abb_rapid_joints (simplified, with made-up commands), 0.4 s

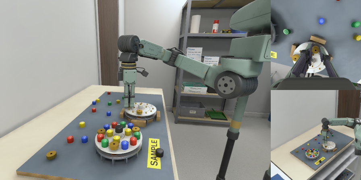R joints 57 101 -75 114 -74 99 -140, 651 12 84, 0 0 -100, 35 -94 0, 22. Torso joints 618. Base. Camera 542 596 315, 13 -95 -28, -99 -14 2
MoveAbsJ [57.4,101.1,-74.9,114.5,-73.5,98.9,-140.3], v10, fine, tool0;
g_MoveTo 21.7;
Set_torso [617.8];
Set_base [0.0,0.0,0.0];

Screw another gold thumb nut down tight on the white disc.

MoveAbsJ [59.0,107.4,-78.7,114.7,-69.5,92.6,-88.2], v80, fine, tool0;
g_MoveTo 0.1;
Set_base [0.0,0.1,0.0];
